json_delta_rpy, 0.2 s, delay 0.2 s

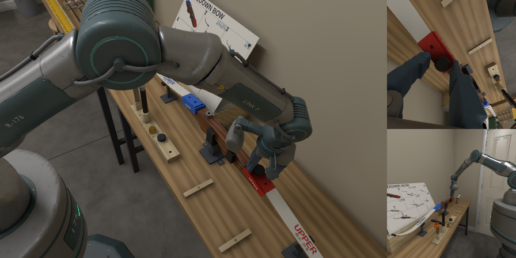R 672 10 173, -6 20 -98, -84 52 16, 45. Base. Camera 389 -381 843, 17 63 -76, 97 -23 3

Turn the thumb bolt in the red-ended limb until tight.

{"arm": {"position": {"x": 1.0, "y": -8.2, "z": -1.4}, "rotation": {"roll": 0.4, "pitch": -5.5, "yaw": 25.0}}}
